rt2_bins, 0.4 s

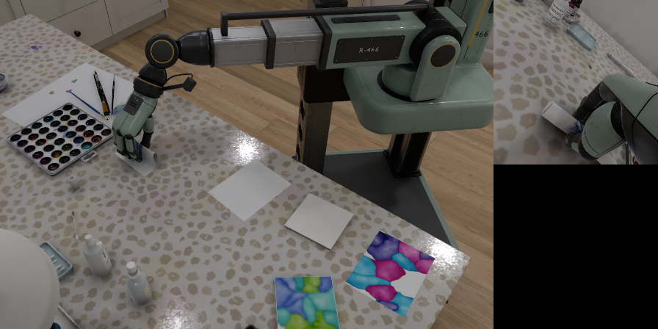R 211 -660 14, 1 -5 -100, 75 -66 4, 0, tips 16 43 122, 21 57 125, 4 54 124, -12 51 122. Camera 962 -467 711, -70 4 -71, 8 100 -2

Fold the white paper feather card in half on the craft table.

0 127 128 128 138 139 127 255 128 128 128 128 128 128 128 128 128 128 128 128
